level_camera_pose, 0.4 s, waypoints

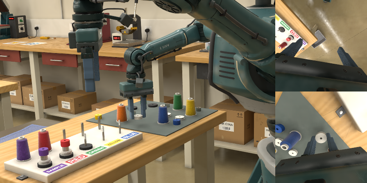R -21 437 1560, 0 100 0, -93 0 -37, 33. L -111 199 1013, 0 100 0, 0 0 -100, 110. Base. Camera 479, -1 22 98, 100 5 0
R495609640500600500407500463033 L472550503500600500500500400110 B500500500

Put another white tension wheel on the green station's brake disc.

R487595626500600500407500463000
